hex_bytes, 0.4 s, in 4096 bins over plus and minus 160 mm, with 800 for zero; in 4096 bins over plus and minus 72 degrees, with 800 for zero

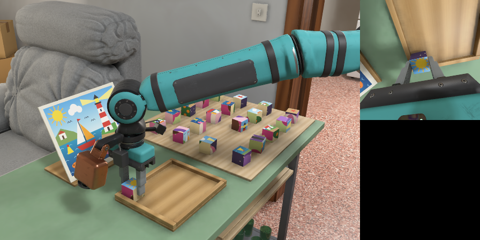R -111 536 774, 0 100 0, 79 0 -61, 43. Camera 577, 0 42 91, 100 -1 0

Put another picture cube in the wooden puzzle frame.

8188015F28008008009C0
